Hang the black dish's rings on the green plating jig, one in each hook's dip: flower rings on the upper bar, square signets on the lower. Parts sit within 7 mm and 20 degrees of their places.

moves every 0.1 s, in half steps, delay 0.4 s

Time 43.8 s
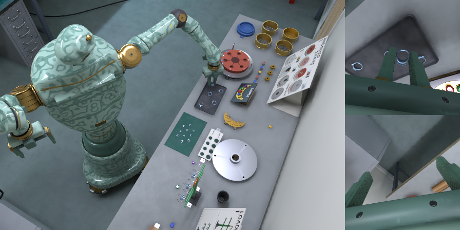C559 R379756365500600500587500549110e314732360 L565852515505599486597499526023e511748537

L470464380503560472500e503494495
L469474376504558470500e515506487
L468480374505554467500e526520482
L468484374505552465500e534532474
L470484373506552461500e540542466
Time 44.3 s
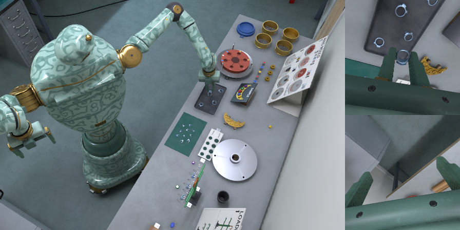C559 R379756365500600500587500549110e314732360 L559837490518597484595479475023e507740540

L473482375507550459500e544552458
L471478375508548454500
L467476376509548452500
L463474377509544450500
L460472380510542447500
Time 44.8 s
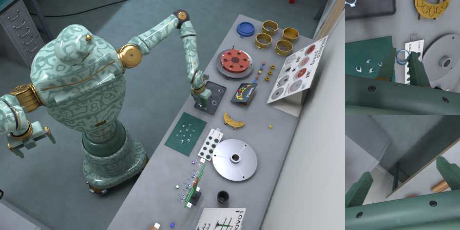C559 R379756365500600500587500549110e314732360 L551833458538589476561457434023e514746534

L457472383511538443500
L453470385512534440500
L451470387514530438500
L453470386514526434500
L458470387516520431500e483576366
